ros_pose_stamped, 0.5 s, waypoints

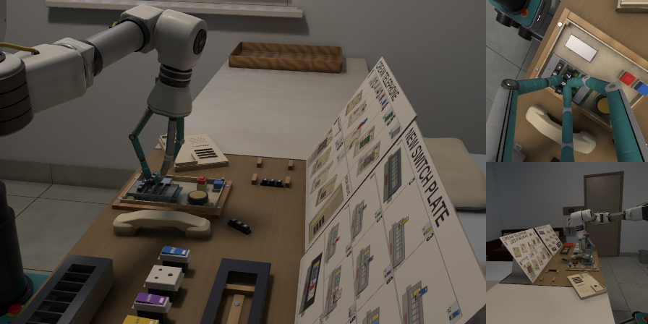R 495 -103 835, -21 0 -98, 98 2 -21, 5, tips 0 -15 199, 5 3 199, -4 3 199. Camera 809 -1050 1295, -13 91 -40, 99 15 2
pose: {position: {x: 0.4952, y: -0.1027, z: 0.8355}, orientation: {x: -0.695, y: -0.711, z: 0.074, w: 0.077}}
gripper: {position: 0.0049}
thumb: {thumb_x: 0.0000, thumb_y: -0.0149, thumb_z: 0.1994}
index: {index_x: 0.0051, index_y: 0.0033, index_z: 0.1994}
middle: {middle_x: -0.0044, middle_y: 0.0035, middle_z: 0.1994}

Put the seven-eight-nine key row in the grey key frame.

pose: {position: {x: 0.4920, y: -0.1030, z: 0.8274}, orientation: {x: -0.699, y: -0.706, z: 0.078, w: 0.081}}
gripper: {position: 0.0000}
thumb: {thumb_x: 0.0000, thumb_y: -0.0088, thumb_z: 0.1977}
index: {index_x: -0.0021, index_y: -0.0007, index_z: 0.1967}
middle: {middle_x: 0.0030, middle_y: -0.0013, middle_z: 0.1962}
